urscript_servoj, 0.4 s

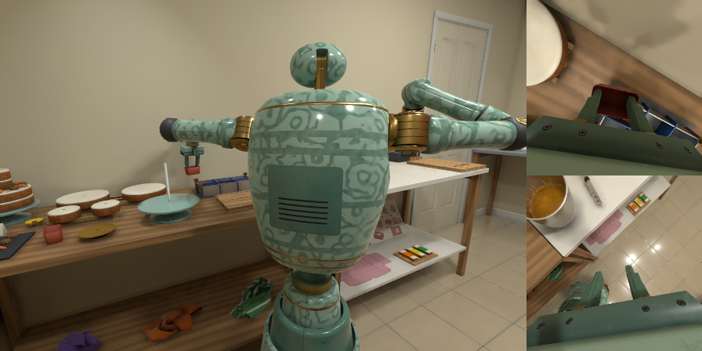R joints 84 68 -43 135 138 -135 96, 409 -293 1110, 40 1 -91, 25 -96 9, 40. L joints 68 96 -61 80 114 -97 77, 364 700 985, 9 19 -98, 88 -47 -1, 46. Torso joints 296. Base. Camera -697 -114 1222, 91 35 -22, 35 -93 -3
servoj([1.4672, 1.1861, -0.7478, 2.3580, 2.4145, -2.3551, 1.6779]) # right
rq_move(161) # right
servoj([1.1800, 1.6836, -1.0563, 1.3949, 1.9863, -1.6910, 1.3384]) # left
rq_move(149) # left
set_torso([0.296])
set_base([0.000, 0.000, 0.0000])

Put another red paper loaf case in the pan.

servoj([1.4669, 1.1863, -0.7469, 2.3577, 2.4145, -2.3543, 1.6769]) # right
servoj([1.1845, 1.5628, -0.9734, 1.5821, 1.9756, -1.8150, 1.4878]) # left
rq_move(148) # left
set_base([0.000, 0.000, -0.0002])
